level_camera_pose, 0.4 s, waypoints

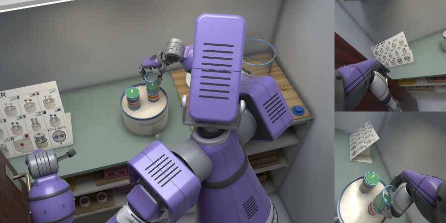R -97 1056 1025, 0 100 1, -85 -1 52, 53, tips 15 12 124, 24 81 126, 7 80 126, -10 43 56. L -415 995 557, 0 100 0, 67 0 -74, 96, tips 15 12 123, 21 -106 124, 4 -106 125, -13 -107 122. Base. Camera 1307, -2 78 63, 100 3 0
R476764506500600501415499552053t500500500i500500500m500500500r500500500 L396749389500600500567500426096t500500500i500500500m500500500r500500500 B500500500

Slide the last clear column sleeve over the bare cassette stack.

R476775506500600501415499553038t501515498i500493499m500491498
